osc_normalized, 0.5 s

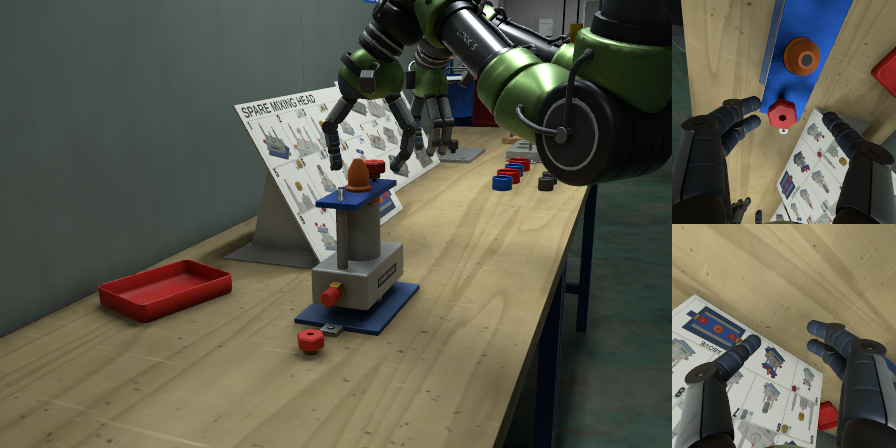R 601 -168 175, 0 0 -100, -87 49 1, 51, tips 0 -35 145, 12 33 147, -12 33 147. L 502 117 198, -1 -1 -100, 87 50 -1, 69, tips 0 53 146, 12 -33 147, -12 -34 147. Base. Camera -89 862 365, 64 -72 -26, -75 -66 -3

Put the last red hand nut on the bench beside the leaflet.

[0.000, 0.000, 0.000, 0.000, 0.000, 0.000, 0.19, 0.000, 0.000, 0.000, 0.000, 0.000, 0.000, 0.000, 0.000, 0.000, 0.000, 0.000, 0.000, 0.000, 0.000, 0.000, 0.25, 0.000, -0.079, 0.000, 0.000, 0.000, 0.000, 0.000, 0.008, 0.000, 0.000, 0.000, 0.000]
